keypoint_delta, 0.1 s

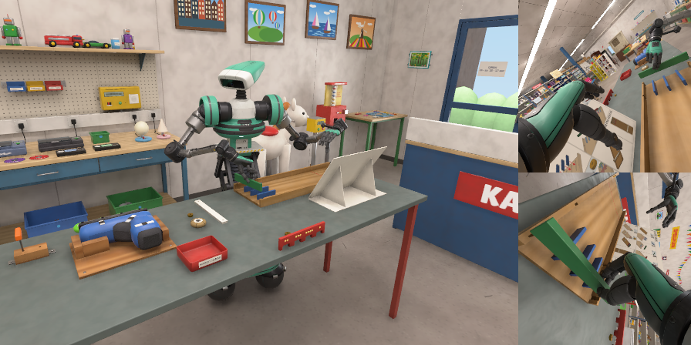R -38 587 1565, 31 84 -44, 83 -1 56, 7, tips 14 35 124, 24 57 126, 6 58 125, -10 43 56, -22 42 51. L 371 455 1753, -32 82 -47, 46 57 68, 96, tips 15 12 123, 21 -106 124, 4 -106 125, -13 -107 122, -28 -104 102. Base. Camera 697, 1 33 94, 100 -2 0

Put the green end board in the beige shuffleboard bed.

R500511502507499504494499496t501513496i498492497m500494498r500500500l501499500 L500500500t500500500 B500500500
